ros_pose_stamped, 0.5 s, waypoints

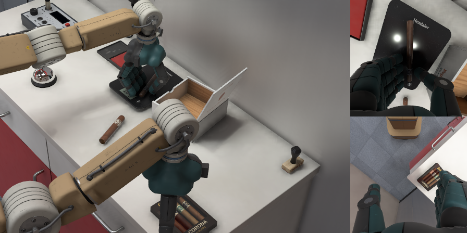R 627 71 206, -2 0 -100, 1 100 0, 156, tips 0 -96 181, 43 93 184, 14 93 184, -14 93 184, -43 93 184. L 512 715 46, -1 0 -100, 95 -32 -1, 29, tips 0 29 180, 43 -26 184, 14 -26 184, -14 -26 184, -43 -26 184. Camera 647 -777 1239, -2 75 -66, 100 6 5
right_pose: {position: {x: 0.6267, y: 0.0712, z: 0.2063}, orientation: {x: -0.003, y: -1.000, z: 0.001, w: 0.008}}
right_gripper: {position: 0.1564}
right_thumb: {thumb_x: 0.0000, thumb_y: -0.0958, thumb_z: 0.1806}
right_index: {index_x: 0.0427, index_y: 0.0929, index_z: 0.1837}
right_middle: {middle_x: 0.0142, middle_y: 0.0929, middle_z: 0.1837}
right_ring: {ring_x: -0.0142, ring_y: 0.0929, ring_z: 0.1837}
right_little: {little_x: -0.0427, little_y: 0.0929, little_z: 0.1837}
left_pose: {position: {x: 0.5116, y: 0.7147, z: 0.0465}, orientation: {x: -0.812, y: -0.584, z: 0.004, w: 0.003}}
left_gripper: {position: 0.0295}
left_thumb: {thumb_x: 0.0000, thumb_y: 0.0293, thumb_z: 0.1803}
left_index: {index_x: 0.0427, index_y: -0.0260, index_z: 0.1837}
left_middle: {middle_x: 0.0142, middle_y: -0.0260, middle_z: 0.1837}
left_ring: {ring_x: -0.0142, ring_y: -0.0260, ring_z: 0.1837}
left_little: {little_x: -0.0427, little_y: -0.0260, little_z: 0.1837}

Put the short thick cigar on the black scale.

right_pose: {position: {x: 0.6277, y: 0.0712, z: 0.2066}, orientation: {x: -0.003, y: -1.000, z: 0.000, w: 0.008}}
left_pose: {position: {x: 0.5099, y: 0.7130, z: 0.0466}, orientation: {x: -0.812, y: -0.584, z: 0.004, w: 0.003}}
left_gripper: {position: 0.0299}
left_thumb: {thumb_x: 0.0000, thumb_y: 0.0298, thumb_z: 0.1802}
left_index: {index_x: 0.0427, index_y: -0.0269, index_z: 0.1836}
left_middle: {middle_x: 0.0142, middle_y: -0.0269, middle_z: 0.1836}
left_ring: {ring_x: -0.0142, ring_y: -0.0269, ring_z: 0.1836}
left_little: {little_x: -0.0427, little_y: -0.0269, little_z: 0.1836}
